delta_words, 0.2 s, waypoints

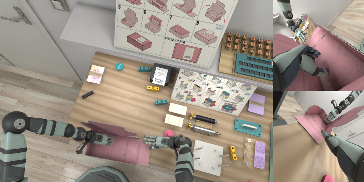R 105 1200 115, -19 98 3, -96 -20 19, 25, tips 46 87 63, 22 121 81, 4 129 85, -15 121 82. L -203 1161 120, 0 100 0, -99 0 12, 52, tips 13 -7 105, 18 -72 105, 4 -71 105, -10 -72 102. Base. Camera 1980, -1 94 35, 100 1 0

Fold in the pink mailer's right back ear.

R right 1 down 1 away 43 tipright 1 close 1t500500500i500500500m500500500r500500500 L left 1 down 20 away 1 tipaway 0 open 1t500501500i500501500m500499500r500500500 B500500500
